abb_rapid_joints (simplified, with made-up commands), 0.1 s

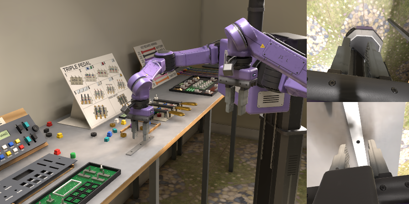R joints 85 5 88 70 54 103 -19, 522 53 41, 0 0 -100, -80 60 0, 36. L joints 101 103 111 123 1 -164 -44, 308 441 265, 0 0 -100, 61 -79 0, 27. Torso joints 689. Base. Camera 736 1379 597, -19 -94 -30, -98 20 0
T_ROB_R: MoveAbsJ [84.7,4.6,87.7,70.3,53.7,103.4,-19.2], v10, fine, tool0;
T_ROB_R: g_MoveTo 36.1;
T_ROB_L: MoveAbsJ [101.3,102.8,111.3,123.2,1.2,-163.8,-43.9], v10, fine, tool0;
T_ROB_L: g_MoveTo 27.4;
Set_torso [689.4];
Set_base [0.0,0.0,0.0];

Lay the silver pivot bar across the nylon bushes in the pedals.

T_ROB_R: MoveAbsJ [82.1,4.3,87.0,69.5,52.7,100.9,-18.4], v150, fine, tool0;
T_ROB_L: MoveAbsJ [101.2,102.9,111.4,123.2,1.3,-163.9,-43.9], v10, fine, tool0;
